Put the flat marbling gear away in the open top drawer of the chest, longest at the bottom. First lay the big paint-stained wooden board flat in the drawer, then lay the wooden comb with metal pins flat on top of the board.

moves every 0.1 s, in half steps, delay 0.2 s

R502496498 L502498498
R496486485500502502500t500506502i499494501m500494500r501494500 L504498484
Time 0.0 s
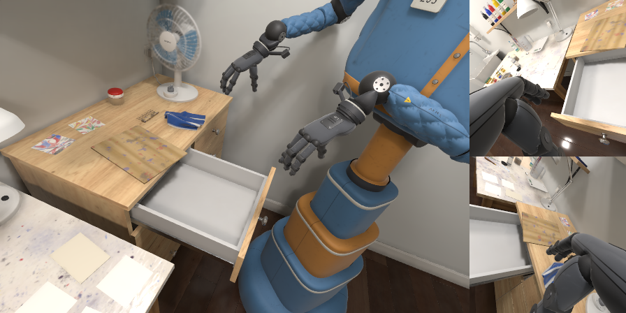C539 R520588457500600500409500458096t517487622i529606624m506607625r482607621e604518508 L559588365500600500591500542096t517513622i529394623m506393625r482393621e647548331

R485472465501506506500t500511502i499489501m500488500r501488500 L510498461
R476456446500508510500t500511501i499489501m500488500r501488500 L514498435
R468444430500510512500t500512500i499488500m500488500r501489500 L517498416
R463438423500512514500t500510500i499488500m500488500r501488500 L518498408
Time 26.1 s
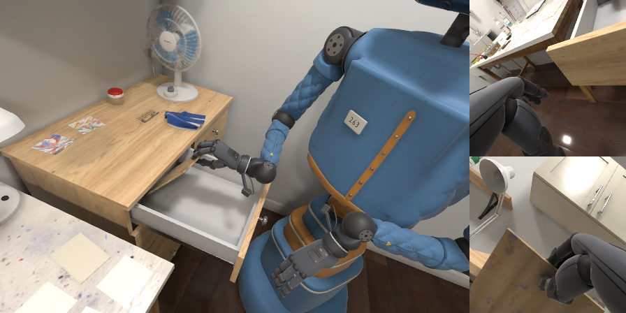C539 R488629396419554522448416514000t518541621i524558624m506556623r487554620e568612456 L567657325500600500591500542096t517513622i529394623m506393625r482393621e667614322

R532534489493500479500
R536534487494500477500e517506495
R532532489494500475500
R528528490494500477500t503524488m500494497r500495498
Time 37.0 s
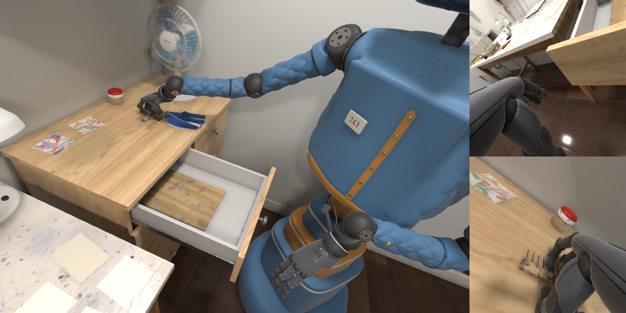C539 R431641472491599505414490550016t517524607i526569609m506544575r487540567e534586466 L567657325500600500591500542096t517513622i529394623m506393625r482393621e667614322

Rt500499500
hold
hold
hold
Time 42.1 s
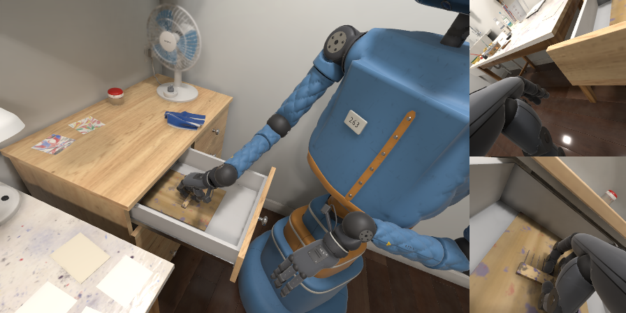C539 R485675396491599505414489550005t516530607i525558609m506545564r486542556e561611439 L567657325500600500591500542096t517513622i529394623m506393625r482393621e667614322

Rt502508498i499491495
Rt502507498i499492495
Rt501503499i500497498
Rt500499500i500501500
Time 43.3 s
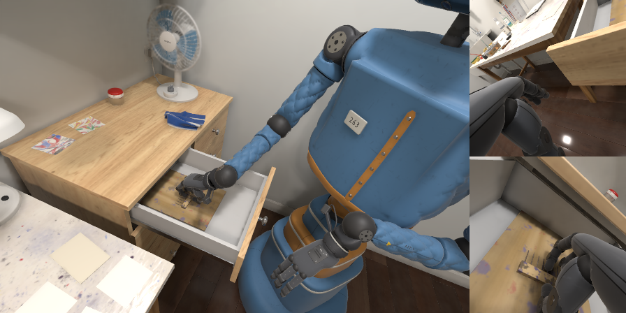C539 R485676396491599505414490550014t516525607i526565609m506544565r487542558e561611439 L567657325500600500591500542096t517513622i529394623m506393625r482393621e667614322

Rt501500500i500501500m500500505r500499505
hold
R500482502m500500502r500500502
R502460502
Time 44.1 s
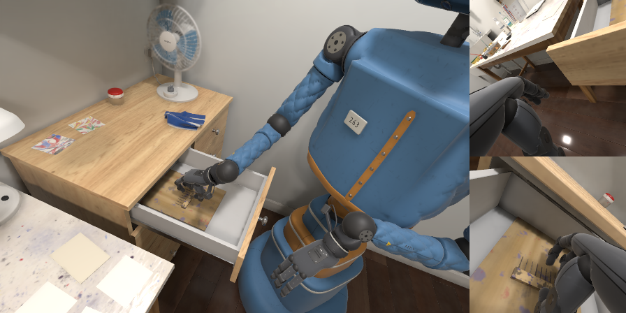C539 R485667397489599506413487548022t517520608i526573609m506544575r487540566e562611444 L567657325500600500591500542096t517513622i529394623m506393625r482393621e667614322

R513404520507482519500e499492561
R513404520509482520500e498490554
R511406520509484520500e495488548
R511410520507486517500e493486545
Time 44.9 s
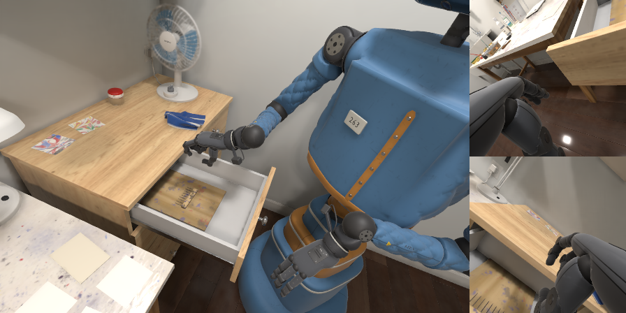C539 R488631404464593510411462527022t517520608i526573609m506544575r487540566e561608464 L567657325500600500591500542096t517513622i529394623m506393625r482393621e667614322

hold
hold
hold
hold
R500498500
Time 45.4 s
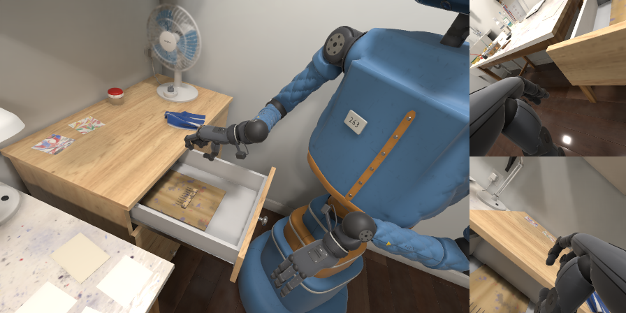C539 R489627405461591511412459524022t517520608i526573609m506544575r487540566e561607466 L567657325500600500591500542096t517513622i529394623m506393625r482393621e667614322

hold
hold
hold
hold
hold
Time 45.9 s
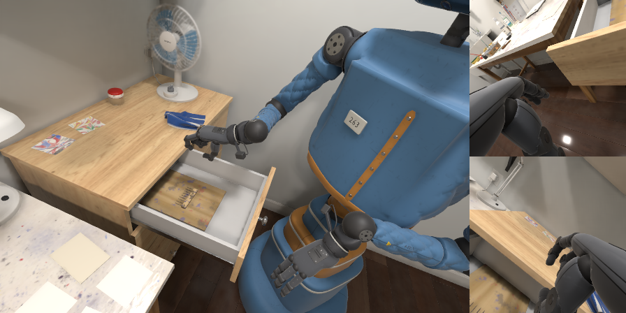C539 R488627405461591511412459524022t517520608i526573609m506544575r487540566e561607466 L567657325500600500591500542096t517513622i529394623m506393625r482393621e667614322

hold
hold
hold
hold
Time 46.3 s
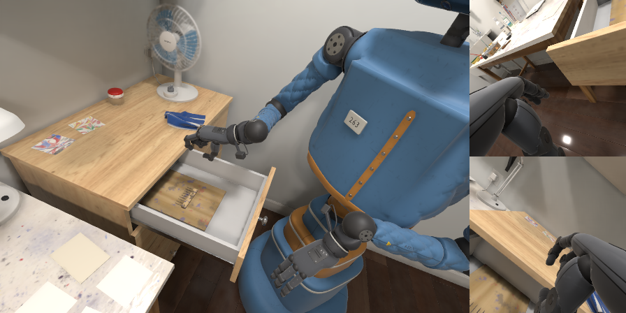C539 R488627405461591511412459524022t517520608i526573609m506544575r487540566e561607466 L567657325500600500591500542096t517513622i529394623m506393625r482393621e667614322

hold
hold
hold
hold
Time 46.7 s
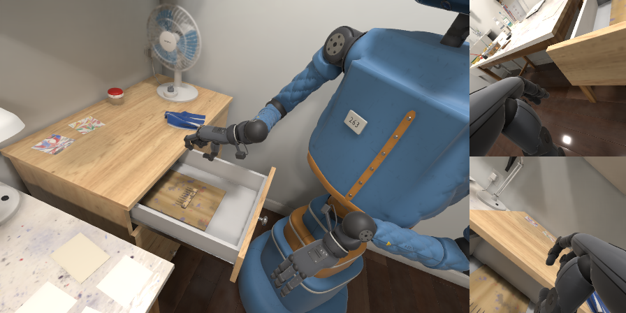C539 R488627405461591511412459524022t517520608i526573609m506544575r487540566e561607466 L567657325500600500591500542096t517513622i529394623m506393625r482393621e667614322

done
